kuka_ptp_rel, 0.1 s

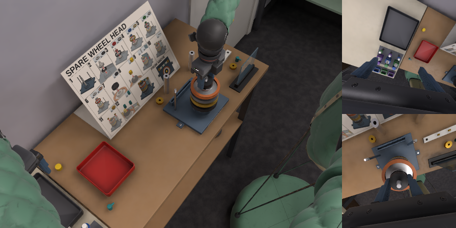R joints 88 31 -98 129 -97 84 114, 525 7 1035, 0 0 -100, -26 -96 0, 43. L joints -30 117 20 101 111 -73 19, 708 594 1186, 0 0 -100, 0 -100 0, 110. Torso joints 776. Camera 298 659 1903, 26 -47 -84, -88 -47 -1

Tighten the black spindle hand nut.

R: GRIP(61.5)
